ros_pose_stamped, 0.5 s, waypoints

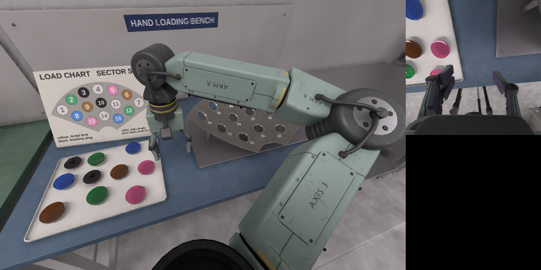R 558 93 983, -1 -1 -100, 20 -98 1, 81. Base. Head 0 42. Camera 239 0 1335, 74 0 -67, 0 -100 0
pose: {position: {x: 0.5578, y: 0.0927, z: 0.9834}, orientation: {x: 0.995, y: 0.100, z: -0.004, w: 0.004}}
gripper: {position: 0.0807}
base: {forward: 0.0000, left: 0.0000, turn_left: 0.000}
head: {pan: 0.002, tilt: 0.738}

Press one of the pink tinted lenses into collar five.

pose: {position: {x: 0.5770, y: 0.1976, z: 0.9577}, orientation: {x: 0.989, y: 0.147, z: 0.000, w: 0.000}}
gripper: {position: 0.0737}
base: {forward: -0.0002, left: 0.0000, turn_left: 0.000}
